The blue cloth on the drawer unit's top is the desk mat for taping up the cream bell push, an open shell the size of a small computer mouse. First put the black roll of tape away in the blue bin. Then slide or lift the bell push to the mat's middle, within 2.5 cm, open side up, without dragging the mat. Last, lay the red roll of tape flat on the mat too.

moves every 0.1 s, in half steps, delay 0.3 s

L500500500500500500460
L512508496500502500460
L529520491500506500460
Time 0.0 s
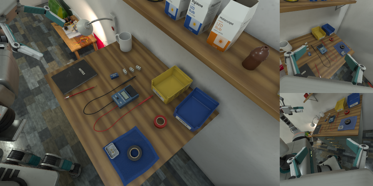C559 R430599206509549587584543467144e430637103 L433580347577562489485500401144e348609385

L555540484501510502460
L577558475501516502478
L592572465501520502500
L601580456501522502500
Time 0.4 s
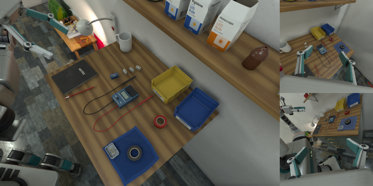C559 R430599206509549587584543467144e430637103 L436581346577562487484500401094e350610385

L602584449502522504500
L601586442502522504500
L595588436502522504500
L590590430501522502500e551508507
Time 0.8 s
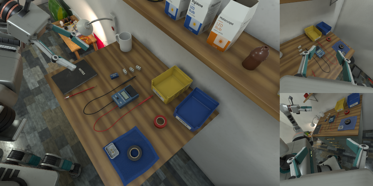C559 R430599206509549587584543467144e430637103 L451593341574564479473500404084e357614388

L584592424501522502500e557506506
L579592418501520502500
L573592412501518502500
L566590406500514500500
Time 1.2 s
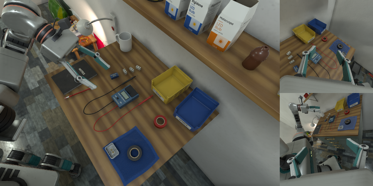C559 R430599206509549587584543467144e430637103 L466607330570566471461501408084e365615389

L560590400500512500500
L553588395500512500500
L545586393500512500500
L538584392498512501500
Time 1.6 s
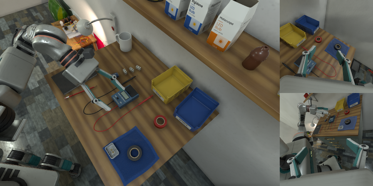C559 R430599206509549587584543467144e430637103 L479622316566567465452501412084e377615389

L529578396498512501500
L522568405500510500500
L516556419500508500500
L512544433500506500500
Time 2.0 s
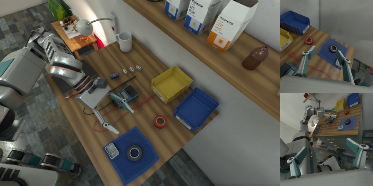C559 R430599206509549587584543467144e430637103 L487638297562567460446500416084e396617387

L507530453
L502516474500504500500
hold
L499502498
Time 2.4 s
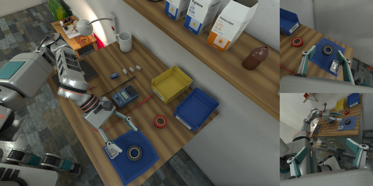C559 R430599206509549587584543467144e430636103 L489646285561567457443500418084e408621383

hold
hold
L509516491
L517532482e522506491
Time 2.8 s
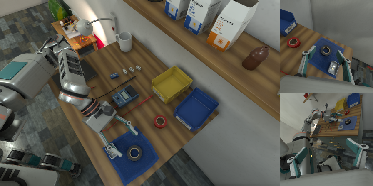C559 R430599206509549587584543467144e430637103 L489646283560567457442500419084e409621383

L528552472
L532560470
L528562472
L525558478
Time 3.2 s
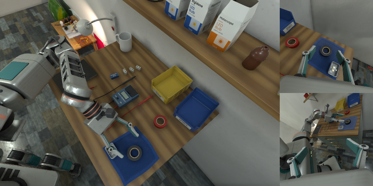C559 R430599206509549587584543467144e430637103 L491651281560567457441500419084e411622382

L517548484
L512538489
L506524494
hold
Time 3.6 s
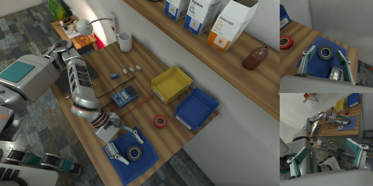C559 R430599206509549587584543467144e430637103 L495659277560567457441500419084e416625380

hold
hold
L500500500500500500473
hold
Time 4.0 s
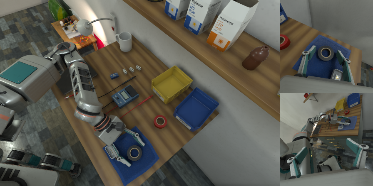C559 R430599206509549587584543467144e430637103 L496663276560567457442500419084e417627379

hold
hold
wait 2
L500496500
L506478503
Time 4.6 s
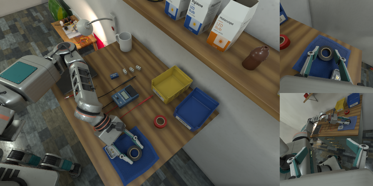C559 R430599206509549587584543467144e430637103 L496663276560567457442500419059e417627379

L516458509500498500500
L533438519500494500500
L547432529500486500500
L560438536500474500500
L567450541500464500500e536482479
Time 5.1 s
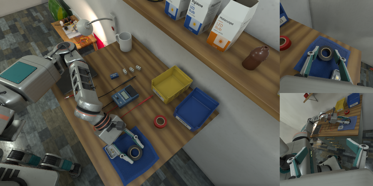C559 R430599206509549587584543467144e430637103 L497661277560567457442500419059e418627379

L572464541500456500500e543484475
L573474545500452500500
L574480547500450500500
L574484547500450500500
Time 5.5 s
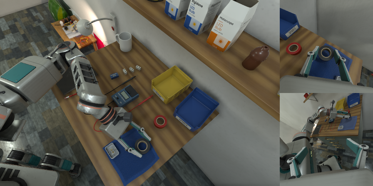C559 R430599206509549587584543467144e430637103 L506650282565567464451500413059e421624377

L574482547500450500500
L574484547500452500500
L573484548500452500500
L573484548500452500500
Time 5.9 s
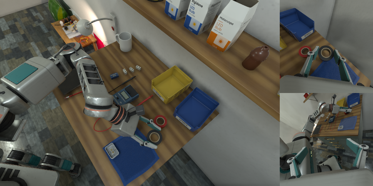C559 R430599206509549587584543467144e430637103 L520646291572568485480499402059e431622370

L572484546502450499500e552460448
L573484545502450499500e549444447
L572484546502450499500e545432444
L572484546500452500500e543430439
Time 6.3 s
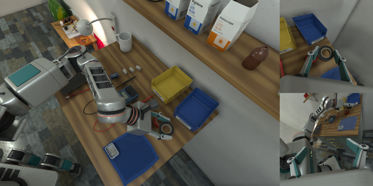C559 R430599206509549587584543467144e430637103 L530644297573568502503499400059e437620365

L570482547500452500500e541430433
L572482546500452500500e543432423
L570484547500452500500e542436417
L571486544500454500500e541444411
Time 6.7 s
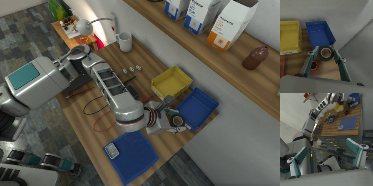C559 R430599206509549587584543467144e430636103 L544642306569568525534500406059e447608353

L563484542500458500500e537450411
L552484534502464499500e532462415
L534490523502476499500e519478442
Le512488467
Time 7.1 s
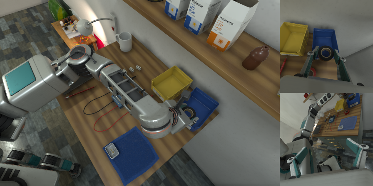C559 R430599206509549587584543467144e430637103 L554639313560569540555500417059e452600343

hold
hold
hold
hold
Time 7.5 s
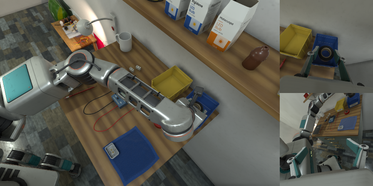C559 R430599206509549587584543467144e430637103 L561637317553568550568500427059e456595332

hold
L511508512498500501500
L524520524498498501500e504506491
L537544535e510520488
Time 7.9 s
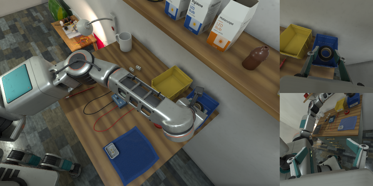C559 R430599206509549587584543467144e430637103 L561637317553568550569500427059e456595331

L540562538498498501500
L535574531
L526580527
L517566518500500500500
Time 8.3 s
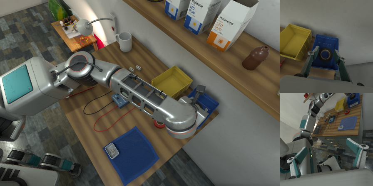C559 R430599206509549587584543467144e430637103 L564640320552569550569500428057e457596330

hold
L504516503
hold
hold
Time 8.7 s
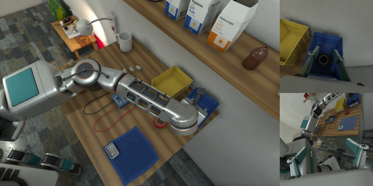C559 R430599206509549587584543467144e430637103 L569652325552570550570500428057e459603329

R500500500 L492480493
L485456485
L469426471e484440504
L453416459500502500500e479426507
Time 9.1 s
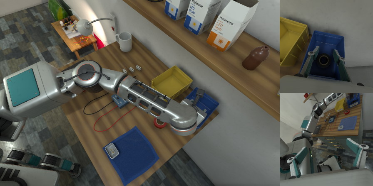C559 R430598206509549587584543467144e430637103 L569654325552569550570500428057e459605329

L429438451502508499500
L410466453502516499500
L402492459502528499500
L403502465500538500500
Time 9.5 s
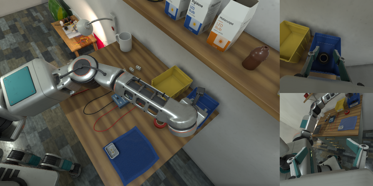C559 R430598206509549587584543467144e430636103 L564643320553569550569500428057e456594331

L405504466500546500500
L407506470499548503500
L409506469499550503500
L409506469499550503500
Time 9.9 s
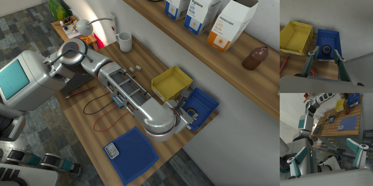C559 R430599206509549587584543467144e430637103 L551641314559568543559500419057e449591342

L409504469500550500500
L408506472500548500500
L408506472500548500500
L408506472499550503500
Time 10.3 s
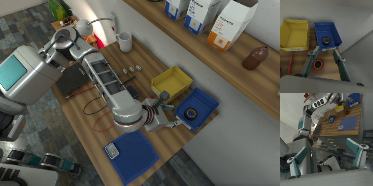C559 R430598206509549587584543467144e430637103 L536642309568568526535500406057e438593358

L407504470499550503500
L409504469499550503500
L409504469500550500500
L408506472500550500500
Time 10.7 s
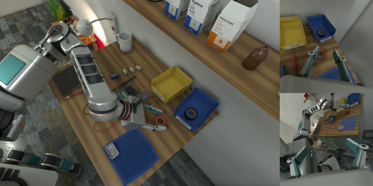C559 R430598206509549587584543467144e430637103 L520643304573568507509500400057e426599370

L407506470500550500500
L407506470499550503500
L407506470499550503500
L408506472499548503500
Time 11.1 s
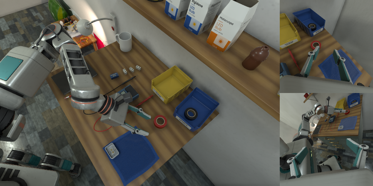C559 R430598206509549587584543467144e430637103 L505643299572568486481501402057e414606379

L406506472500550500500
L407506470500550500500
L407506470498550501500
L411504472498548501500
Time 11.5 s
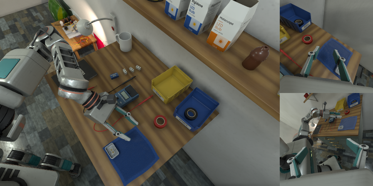C559 R430598206509549587584543467144e430637103 L488644294564569465452500412057e399614386

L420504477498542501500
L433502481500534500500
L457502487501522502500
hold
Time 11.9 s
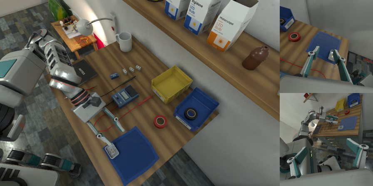C559 R430598206509549587584543467144e430637103 L473645289552569449430500429057e389620388

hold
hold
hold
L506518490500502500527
